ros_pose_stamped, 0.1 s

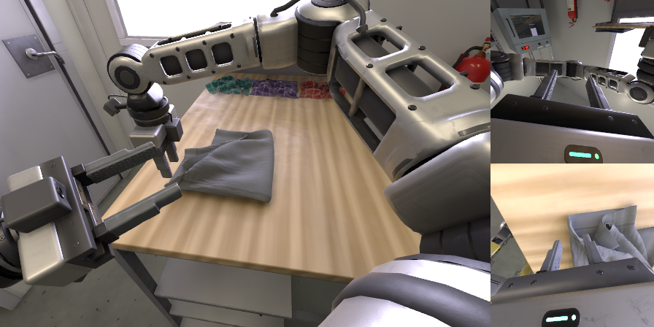R 502 -108 887, 5 -4 -100, 80 -60 6, 41. L 314 -64 1029, 2 -99 10, 96 5 29, 56. Base. Head -34 40. Camera 110 -48 1191, 63 -43 -64, -56 -83 0
right_pose: {position: {x: 0.5018, y: -0.1081, z: 0.8872}, orientation: {x: 0.893, y: 0.449, z: 0.012, w: 0.030}}
right_gripper: {position: 0.0408}
left_pose: {position: {x: 0.3139, y: -0.0635, z: 1.0289}, orientation: {x: 0.534, y: 0.405, z: -0.436, w: 0.601}}
left_gripper: {position: 0.0559}
base: {forward: 0.0000, left: 0.0000, turn_left: 0.000}
head: {pan: -0.600, tilt: 0.699}

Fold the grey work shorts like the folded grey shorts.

right_pose: {position: {x: 0.5158, y: -0.1237, z: 0.9042}, orientation: {x: 0.879, y: 0.476, z: 0.006, w: 0.018}}
right_gripper: {position: 0.0438}
left_pose: {position: {x: 0.3137, y: -0.0632, z: 1.0292}, orientation: {x: 0.534, y: 0.405, z: -0.435, w: 0.602}}
